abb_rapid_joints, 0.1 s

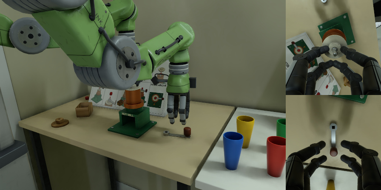R joints 9 -36 61 76 136 125 122, 391 -247 871, 1 0 -100, 100 8 1, 31, tips 18 -24 146, 18 24 147, -18 24 147, -18 -23 146. L joints -35 -11 71 49 53 -139 57, 435 -50 968, 0 0 -100, -85 52 0, 22, tips 18 21 146, 18 -16 146, -18 -6 146, -18 5 146. Torso joints 789. Base. Camera -251 -428 1160, 86 41 -30, 42 -91 -6
T_ROB_R: MoveAbsJ [9.1,-36.0,61.1,75.5,136.4,124.8,122.4], vmax, fine, tool0;
T_ROB_R: g_MoveTo 31.3;
T_ROB_R: Set_thumb [18.4,-23.5,146.5];
T_ROB_R: Set_index [18.4,23.8,146.7];
T_ROB_R: Set_middle [-18.4,23.8,146.6];
T_ROB_R: Set_ring [-18.4,-23.4,146.3];
T_ROB_L: MoveAbsJ [-34.9,-11.3,71.0,48.9,53.4,-139.2,56.8], vmax, fine, tool0;
T_ROB_L: g_MoveTo 21.7;
T_ROB_L: Set_thumb [18.4,21.3,146.0];
T_ROB_L: Set_index [18.4,-16.3,146.3];
T_ROB_L: Set_middle [-18.4,-5.6,145.8];
T_ROB_L: Set_ring [-18.4,5.2,145.6];
Set_torso [788.8];
Set_base [0.0,0.0,0.0];

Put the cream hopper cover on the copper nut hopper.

T_ROB_R: MoveAbsJ [7.9,-35.9,60.3,75.9,136.7,124.2,124.0], vmax, fine, tool0;
T_ROB_R: g_MoveTo 31.7;
T_ROB_R: Set_thumb [18.4,-24.1,146.6];
T_ROB_R: Set_index [18.4,24.2,146.8];
T_ROB_R: Set_middle [-18.4,23.7,146.7];
T_ROB_R: Set_ring [-18.4,-23.7,146.4];
T_ROB_L: MoveAbsJ [-34.9,-11.3,70.9,49.0,53.3,-139.1,56.7], vmax, fine, tool0;
T_ROB_L: g_MoveTo 6.7;
T_ROB_L: Set_thumb [18.4,15.3,144.0];
T_ROB_L: Set_index [18.4,-7.3,143.3];
T_ROB_L: Set_middle [-18.4,3.4,141.8];
T_ROB_L: Set_ring [-18.4,-2.9,141.6];
Set_base [0.1,0.1,0.0];
